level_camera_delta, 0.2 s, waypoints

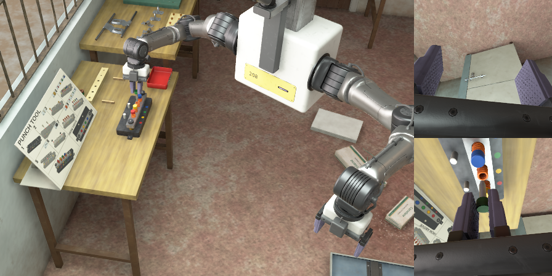R -253 1290 1597, -4 98 -20, 99 0 -16, 16. L 333 991 694, 0 100 0, 78 0 -62, 94. Base. Camera 1428, 2 70 72, 100 -2 0

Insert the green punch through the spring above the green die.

R500502499500500500484 L500500500 B500500500
